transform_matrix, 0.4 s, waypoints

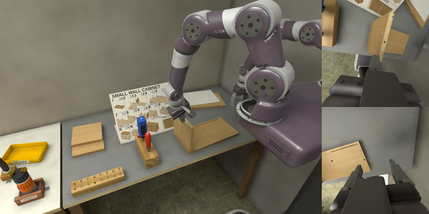R 497 -196 955, -1 1 -100, -4 -100 -1, 80. L 395 260 1046, 22 -34 -91, 8 -93 36, 0. Base. Camera -281 645 1659, 76 -31 -57, -39 -92 -2
right matrix: 0.999 -0.044 -0.009 0.497 -0.044 -0.999 0.007 -0.196 -0.009 -0.006 -1.000 0.955; gripper: 0.080
left matrix: 0.972 0.077 0.221 0.395 0.151 -0.928 -0.339 0.260 0.179 0.363 -0.914 1.046; gripper: 0.000
base: 0.000 0.000 0.000

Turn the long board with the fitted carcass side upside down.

right matrix: 0.999 -0.044 -0.008 0.497 -0.044 -0.999 -0.001 -0.190 -0.008 0.001 -1.000 0.957
left matrix: 0.972 0.077 0.222 0.394 0.153 -0.926 -0.346 0.267 0.179 0.370 -0.912 1.045
base: 0.000 0.002 0.000
